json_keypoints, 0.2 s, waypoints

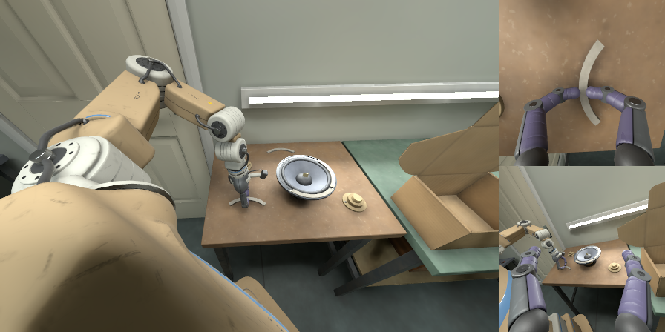R 371 -173 354, 41 91 -7, 84 -41 -36, 126, tips 0 -74 146, 0 74 147. L 315 319 8, 13 -12 -99, -67 -74 0, 7, tips 0 13 130, 0 -10 130. Base. Head 47 45. Camera 85 59 524, 48 52 -71, 73 -68 0
{"right": {"points": [321.5, -282.3, 362.7, 309.4, -143.4, 380.2, 432.2, -203.1, 328.2], "thumb": [0.0, -74.4, 146.1], "index": [0.0, 73.6, 146.7]}, "left": {"points": [299.8, 332.7, 126.3, 305.9, 308.9, 8.0, 323.9, 328.6, 8.0], "thumb": [0.0, 13.4, 130.1], "index": [0.0, -9.8, 130.5]}, "base": [0.0, 0.0, 0.000], "head": [0.819, 0.784]}

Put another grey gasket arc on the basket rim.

{"right": {"points": [321.5, -282.2, 362.8, 309.5, -143.4, 380.3, 432.2, -203.0, 328.1]}, "left": {"points": [301.6, 330.7, 156.0, 311.0, 309.9, 37.7, 323.7, 325.4, 37.7], "thumb": [0.0, 8.5, 127.1], "index": [0.0, -1.9, 125.8]}}
